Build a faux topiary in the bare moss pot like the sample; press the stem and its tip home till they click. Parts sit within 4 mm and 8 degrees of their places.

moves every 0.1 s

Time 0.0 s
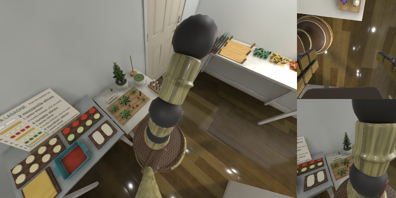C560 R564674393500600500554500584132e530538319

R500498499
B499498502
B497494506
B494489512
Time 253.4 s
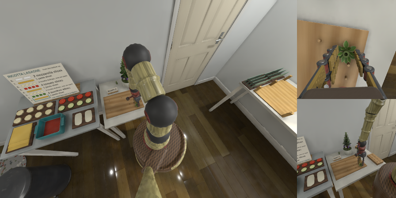C560 R472731373500600500551501414038e489566335

hold
hold
R501499499500500500508
hold
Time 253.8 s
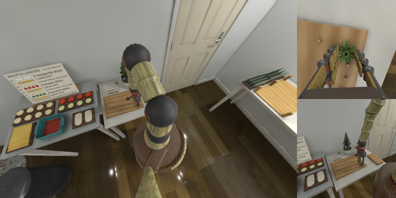C560 R472731372500600500551500414036e489566335

hold
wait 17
R500494499
R500488500
R501479501
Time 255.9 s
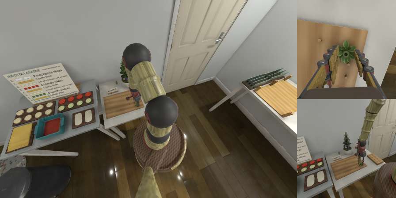C560 R472729372500600501551501414036e490564334

R502470503
R505461509500499500500
R507456514500498500500
R509455519499497500500
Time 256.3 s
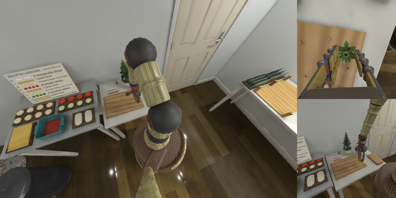C560 R473714377499600501553501415036e495555327

R510455522499496499500
R511456526500495499500
R512457527500494499500
R513458527500493500500
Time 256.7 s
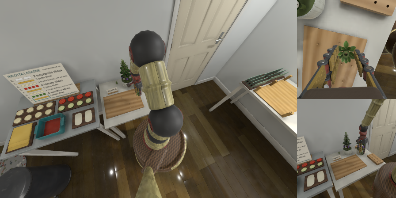C560 R478696387499600500559501419036e500548322

R513459528500492500500
R513459528500491499500
R513459529500491499500
R513460529500491499500
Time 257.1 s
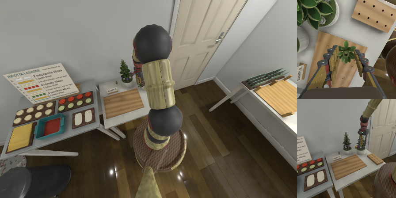C560 R483678400499600500569500427036e504544320

R513461529500492500500
R513461530501493500500
R514462531501493500500
R515463531500494499500
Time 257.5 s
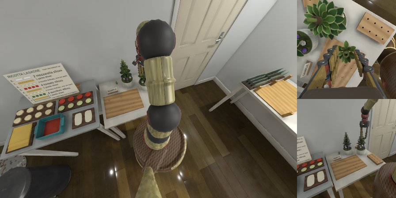C560 R489662414499600500577501436036e506542323

R514464532500495499500
R514466533501496500500
R514469532501497500500
R513478528
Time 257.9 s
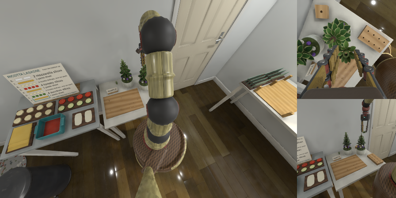C560 R495648428499600500581500441036e508543330

R511488523
R508501516
R505510509
R502510503
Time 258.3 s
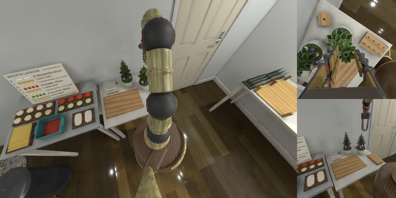C560 R498648436500600500581500441036e508546336

R500505500
hold
R500499498500499500500
hold
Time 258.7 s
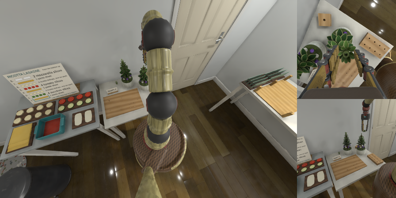C560 R498649437500600500581500441036e508547337

Re500507501
hold
hold
R497499498
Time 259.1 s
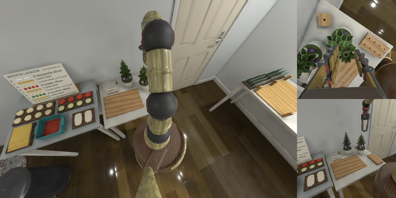C560 R498649437500600500581500442036e508547337

R492499498
R485499498
R481499499
R483502499
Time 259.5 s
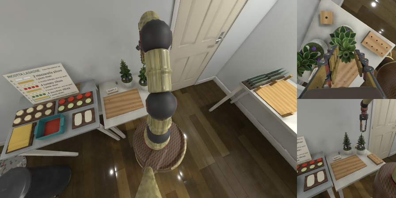C560 R492650437500600500581500442036e506548337

R488505498
R495507498
R499507498
R501508499
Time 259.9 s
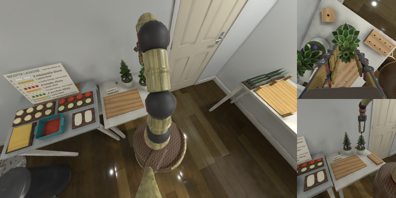C560 R489653436500600500581500442036e505549338

R500509499
R500513498
R500515498
R501511498
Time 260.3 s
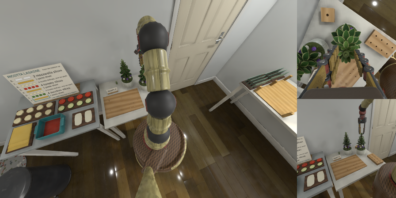C560 R489659437500600500581500442036e504551340

R501505498
hold
R500499498
hold
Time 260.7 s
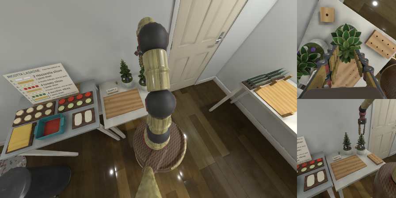C560 R489661437500600500581500442036e504551340

hold
R501498498500500500517
hold
hold
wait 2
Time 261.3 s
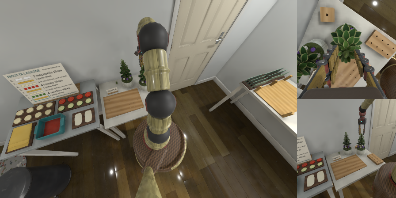C560 R490661436500600500581500442040e505551340

R500498499
hold
hold
hold
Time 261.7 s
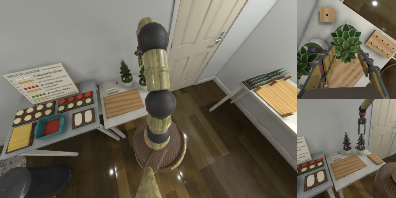C560 R489661437500600500581500442054e504551340

hold
R500494498
R500488498
R498481497500499500500
R494476495500497500493
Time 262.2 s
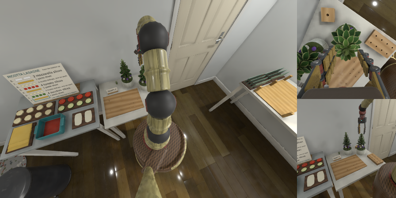C560 R489657436500600500582500442054e504550339

R483477490500493500500
R472482486500488500500
R461490481500484500500
R453497478500482500500
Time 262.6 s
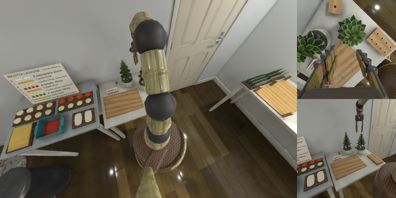C560 R477650431500600500590500456047e501547334

R450502477500481500500
R449504479500481500500
R448506484500481501500
R447507491500481501500
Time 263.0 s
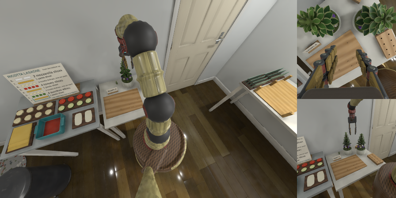C560 R455652423501600501599499484047e493547332

R447507500499481501500
R447507508499481501500
R449507517500482501500
R452507522501483501500
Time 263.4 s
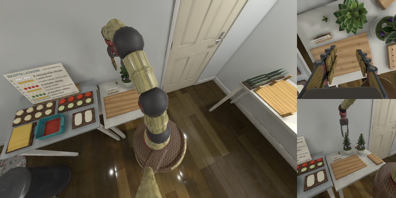C560 R432656427501600500599499512047e481554340

R457510525501486501500
R461517525500489501500
R467529524500494501500
R473539520501498501500
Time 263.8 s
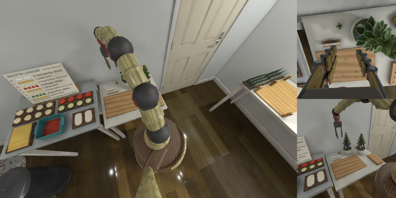C560 R414667439501600499596500529047e467573354

R480546515
R485549511
R489552508
R492553506
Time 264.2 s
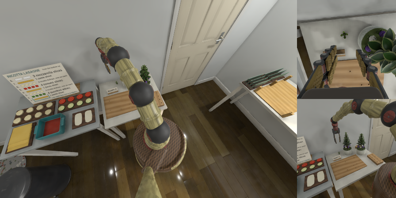C560 R407686443500600499596500529047e463584359

R495554504
R497553503
R499551502
R500545501
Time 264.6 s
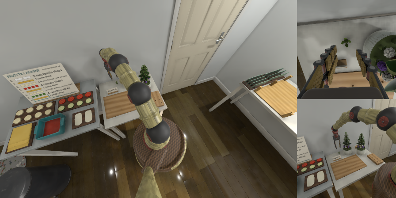C560 R405709445500600499596500529047e459598364

R501535500
R501525499
R501514499
R501507498
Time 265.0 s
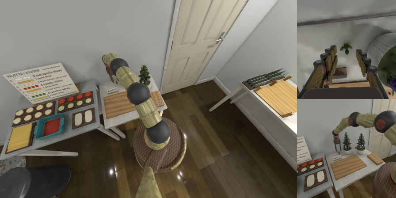C560 R405722445500600500596500529047e458606366

R501501499
hold
Re498514502
hold
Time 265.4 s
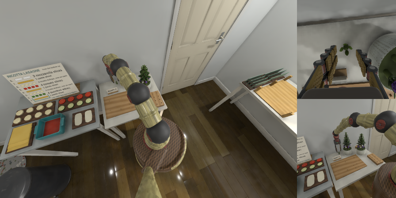C560 R405723445500600500596500529047e458606366

hold
R500499499500496500500
R500501500500491500500
R500502500500489500500
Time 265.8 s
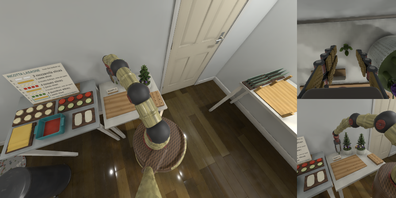C560 R405724445500600500594500535047e458607366

R500503500501490500500
R501507499501494500500
R501510499500498500495
R501508499
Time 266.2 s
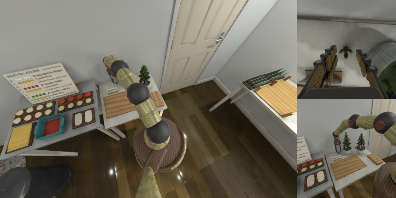C560 R405727446500600500590500544047e457610367

R500504499
hold
R501499498
hold
